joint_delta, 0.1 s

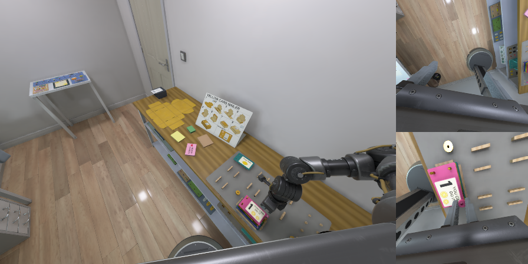R joints 60 61 -106 128 -62 -37 -64, 278 -354 121, 0 0 -100, 55 -83 0, 16. L joints -1 134 11 121 -71 41 134, 349 468 570, 0 0 -100, 0 -100 0, 110. Torso joints 923. Base. Head -7 46. Camera 130 -10 820, 69 -9 -72, -12 -99 0

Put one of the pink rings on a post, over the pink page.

R521420513457459527558494 L502500500501499501500500 B500500500
